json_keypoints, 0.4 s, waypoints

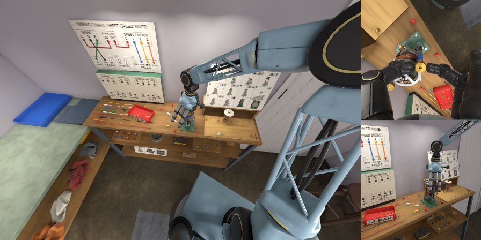R 463 458 187, -1 0 -100, -96 26 1, 20, tips 0 -24 158, 30 108 170, 0 20 160, -30 109 169. Camera 14 242 805, 50 31 -81, 53 -85 0
{"arm": {"points": [463.7, 457.8, 307.2, 482.2, 452.5, 187.1, 443.3, 463.1, 187.4], "thumb": [0.0, -23.6, 157.7], "index": [30.3, 108.3, 169.6], "middle": [0.0, 20.0, 159.7], "ring": [-30.3, 108.8, 168.9]}}

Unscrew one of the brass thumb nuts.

{"arm": {"points": [464.3, 458.4, 306.7, 477.1, 439.3, 186.6, 449.9, 476.9, 186.7], "thumb": [0.0, -26.6, 157.7], "index": [30.3, 103.9, 171.8], "middle": [0.0, 24.1, 159.8], "ring": [-30.3, 105.1, 170.7]}}
